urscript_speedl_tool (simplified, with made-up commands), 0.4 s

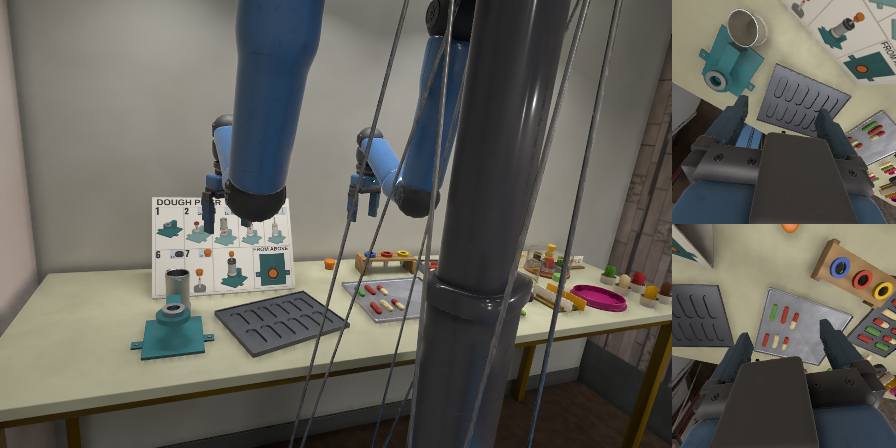R 106 287 1193, 0 100 0, 65 0 76, 94. L -238 281 949, 0 100 0, 66 0 76, 94. Base. Camera 1298, 2 26 97, 100 -9 0

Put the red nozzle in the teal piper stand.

right: speedl(in_tool([0.020, 0.147, 0.108, 0.01, -0.02, -0.18]), a=5)
right: rq_move(68)
left: speedl(in_tool([0.000, 0.000, 0.000, 0.00, 0.00, 0.00]), a=5)
left: rq_move(0)
set_base([0.000, 0.000, 0.000])
